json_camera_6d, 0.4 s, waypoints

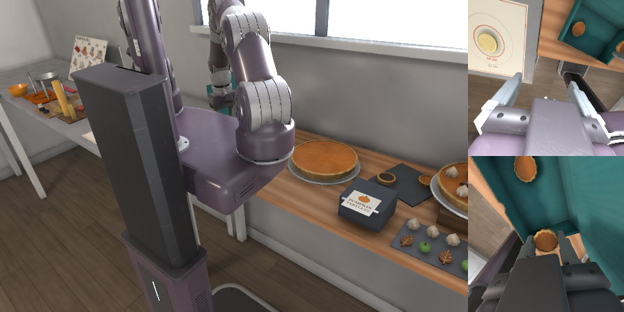R -28 -119 1219, 9 84 53, 89 -31 34, 46. L -286 -277 1228, 8 84 53, 75 30 -59, 94. Base. Camera 675, -9 -84 -53
{"right": {"position": [-0.028, -0.119, 1.219], "rotation": [-0.447, -0.439, 0.779, 0.889, -0.311, 0.336], "gripper": 0.046}, "left": {"position": [-0.286, -0.277, 1.228], "rotation": [0.657, -0.445, 0.608, 0.750, 0.299, -0.591], "gripper": 0.094}, "base": [0.000, 0.000, 0.000]}

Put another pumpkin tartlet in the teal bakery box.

{"right": {"position": [-0.067, -0.127, 1.283], "rotation": [-0.450, -0.446, 0.774, 0.889, -0.310, 0.338], "gripper": 0.046}, "left": {"position": [-0.286, -0.277, 1.228], "rotation": [0.657, -0.446, 0.608, 0.750, 0.299, -0.591], "gripper": 0.094}, "base": [0.000, 0.000, 0.000]}
